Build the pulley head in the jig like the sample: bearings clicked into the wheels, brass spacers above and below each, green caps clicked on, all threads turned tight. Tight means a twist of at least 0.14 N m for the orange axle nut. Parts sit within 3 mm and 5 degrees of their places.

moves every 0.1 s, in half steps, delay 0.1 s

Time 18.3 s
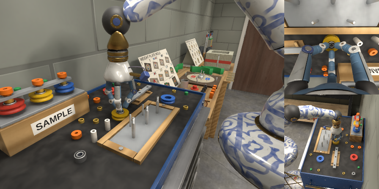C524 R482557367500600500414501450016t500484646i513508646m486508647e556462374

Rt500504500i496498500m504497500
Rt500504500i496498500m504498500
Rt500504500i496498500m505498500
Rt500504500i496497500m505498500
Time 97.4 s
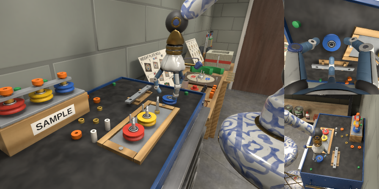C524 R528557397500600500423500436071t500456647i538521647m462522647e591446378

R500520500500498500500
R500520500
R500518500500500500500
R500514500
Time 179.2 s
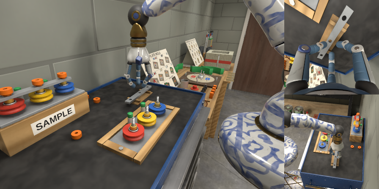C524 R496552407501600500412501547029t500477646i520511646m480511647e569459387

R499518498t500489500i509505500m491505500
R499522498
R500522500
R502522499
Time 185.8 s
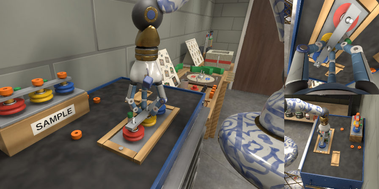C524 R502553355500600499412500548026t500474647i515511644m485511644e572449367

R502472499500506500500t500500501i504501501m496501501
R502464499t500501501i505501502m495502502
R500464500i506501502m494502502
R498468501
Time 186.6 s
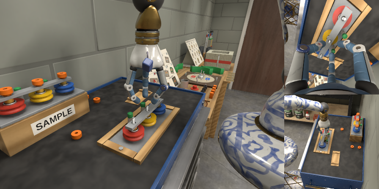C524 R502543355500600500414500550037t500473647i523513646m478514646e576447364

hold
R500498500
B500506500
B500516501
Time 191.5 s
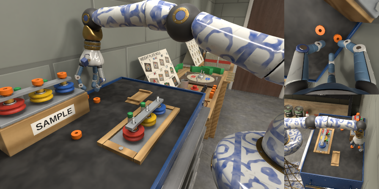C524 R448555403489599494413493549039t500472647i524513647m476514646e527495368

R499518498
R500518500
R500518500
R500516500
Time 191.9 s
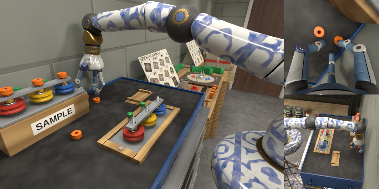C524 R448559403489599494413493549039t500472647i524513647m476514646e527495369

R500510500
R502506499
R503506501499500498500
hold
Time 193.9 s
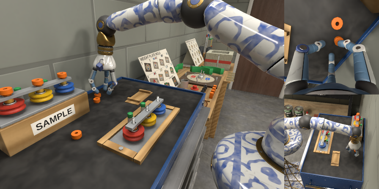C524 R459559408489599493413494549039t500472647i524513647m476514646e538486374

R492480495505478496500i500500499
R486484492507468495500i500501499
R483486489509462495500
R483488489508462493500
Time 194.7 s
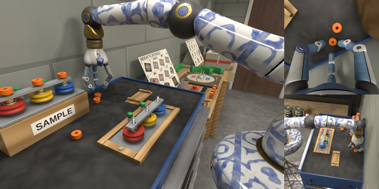C524 R454554404499600499400499507039t500472647i524514647m476514646e529493369

R497498497501490497500
R499498498501494497500
hold
R500500500
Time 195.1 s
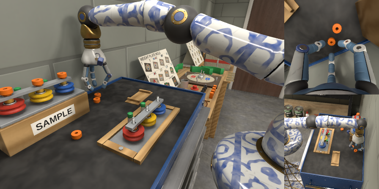C524 R453553404501600500400501499039t500472647i524514647m476514646e526496367

hold
hold
R500508500
R502516499
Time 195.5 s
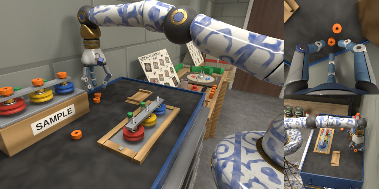C524 R453553404501600500400501500039t500472647i524514647m476514646e525496367

R502522499
R501522502
R501522502
R500522500
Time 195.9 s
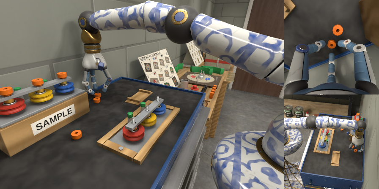C524 R454558404501600500400501500039t500472647i524514647m476514646e526496368

R500520500
R500518500
R500514500
R500508500
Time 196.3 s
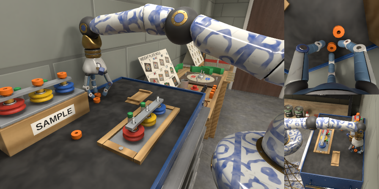C524 R454562404501600500400501500039t500472647i524514647m476514646e526496369

hold
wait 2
Rt500506500i496498500m504498500
hold
Rt500506500i496498500m504498500
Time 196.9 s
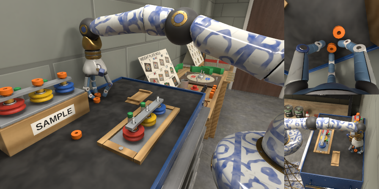C524 R453563404501600500400501500037t500474647i523513647m477513646e526497369

Rt500506500i495497500m504498500
Rt500506500m504498500
Rt500506500i495497500m504498500
Rt500501500i499500500m502499500
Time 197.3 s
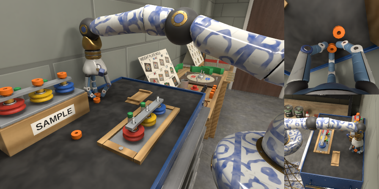C524 R453563404501600500400501500025t500482647i518511647m482511647e526497369

Rt500504498i495497498m504497498
Ri494496497m505496497
hold
R502494499500498500500t500504498m504497498
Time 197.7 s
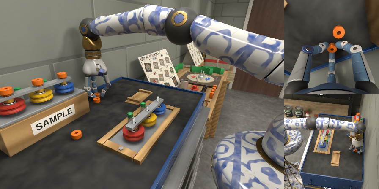C524 R453563404501600500400501500022t500483647i517510647m482510647e526497369

R502486499m504498498
R511474494500488500500i495497498
R528464483500470500500
R551460470500444500500
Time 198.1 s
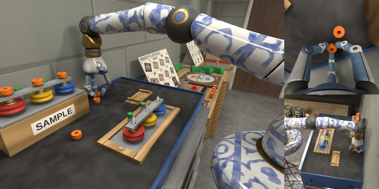C524 R454560403501600500400501496022t500483647i517510647m482510646e527494369

R574464459500420500500
R588468450500404500500e598402510
R595470445500398500500
R593472446497398499500
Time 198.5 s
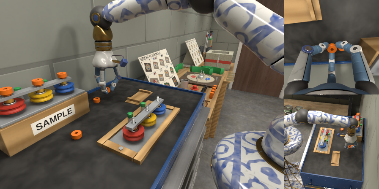C524 R468553396500600501415501447022t500483647i517510647m482510646e544474370

R591474447497396499500
R591474447499396498500
R594474448499396498500
R591474447499398498500e586456478
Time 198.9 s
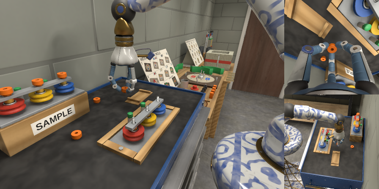C524 R487548385499600501473501404022t500483647i517510647m482510646e563459368

R590474449497398499500
R583478454499408498500
R569486461499424496500
R545496472499446496500
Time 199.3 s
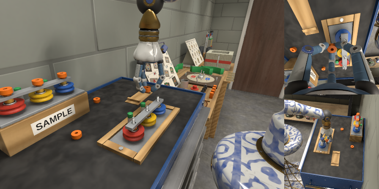C524 R506543374499600501543501410022t500483647i517510647m482510646e581450361

R528502483497466499500
R514504492498482501500
R506504498
R502504499
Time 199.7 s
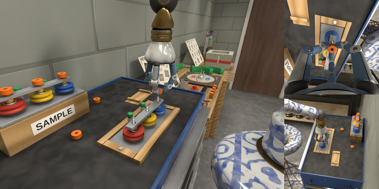C524 R513543370500600500566500425022t500483647i517510647m482510646e587449359

R500502500
hold
hold
R498502501
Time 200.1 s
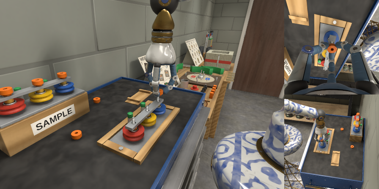C524 R513544370500600500567500426022t500483647i517510647m482510646e587449359

R498504501
R499508503
R499510503
R500512500
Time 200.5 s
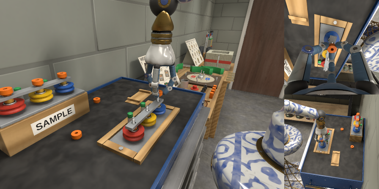C524 R513545370500600500567500426022t500483647i517510647m482510646e587449360

R500510500
R500510500i495496497
R500510500
R500508500
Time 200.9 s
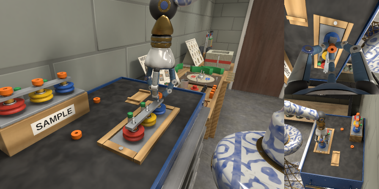C524 R513548370500600500567500425022t500483647i517510647m482510646e586450361

hold
Ri496497498m503498499
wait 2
R500502500500518500500t500506498i493495497m506497498
R501502497500542500500t500506497m507496497
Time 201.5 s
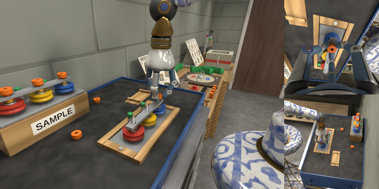C524 R513548370500600500567500425022t500483647i517510646m482510646e586450361

R501500497499576498500t500507497i492495496m507495497
R501500497499602498500t500508497i490495496m507494497
R501500497500614500500t500509496i489495495m508494496
R501500497500616500500t500510496
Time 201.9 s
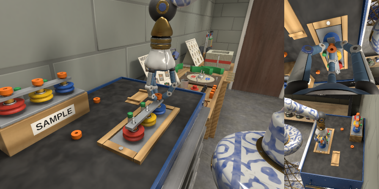C524 R513548370501600500524500403021t500482647i517509646m484510646e583447355

R501500497500616500500
R499500498500616500500
R499500498500616500500
R499500498500616500500e492498486
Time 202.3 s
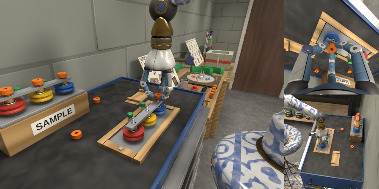C524 R513548370500600500444500417021t500482647i517509646m483510646e579444347

R499500498500616500500
R500500500498616501500
R499500498498616501500
R500500500500616500500
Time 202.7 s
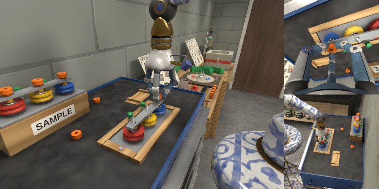C524 R513548370500600500401500486021t500483647i516509646m483510646e578444344

R500500500500616500500m509493496
R500500500500616500500
R500500500500616500500
R500500500500618500500
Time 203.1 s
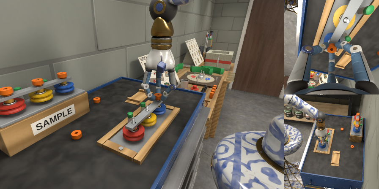C524 R513548370500600500423500564021t500483647i517509646m483510646e576443341

R500500500500616500500
R500500500500616500500
R500500500500616500500
R500500500500616500500
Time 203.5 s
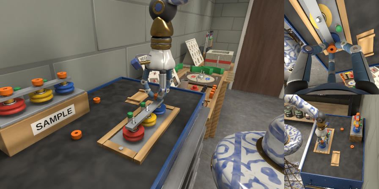C524 R513548370500600500497500600021t500483647i517509646m483510646e575443339

R500500500500616500500e500500500
R502500499500616500500
R503500501500616500500
R502500499500608500500
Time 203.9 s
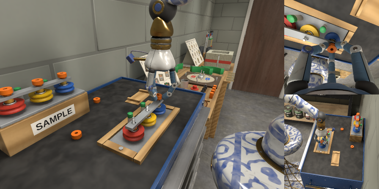C524 R513548370500600500572500569021t500483647i517509646m484510646e574443338

R502500499500572500500m507492495
hold
hold
hold
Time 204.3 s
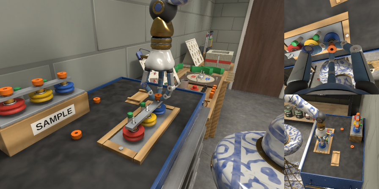C524 R513548370500600500597500524021t500483647i517509646m484510646e574443337

R502498499499494498500t500505498i494498498m504496498
R502498499499488498500t500501500i499500500m501500500
R502500499500482500500t500499500i501500500m499501500
R502500499500470500500t500499500i501501500m499501500
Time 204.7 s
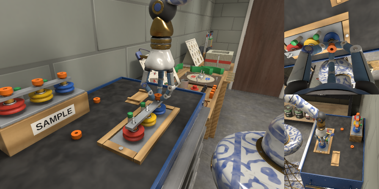C524 R513548370500600499596500528022t500482647i517509647m483510646e574443337

R500500500500436500500t500498499i502501499m498501499
R500500500500402500500t500498499i502501499m497502500
R500500500500386500500t500496499i504501500
R500500500500382500500t500497500i502501500m499500500
